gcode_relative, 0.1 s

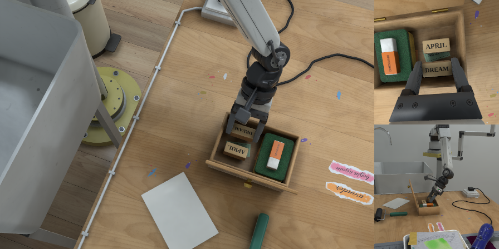R 578 276 800, 41 -41 -82, -70 -71 0, 49. Camera 791 47 1600, -33 15 -93, 43 91 0

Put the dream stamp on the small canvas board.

G91 G1 X-1.4 Y-7.7 Z16.5 A0.0 B0.0 C0.5 S40.0
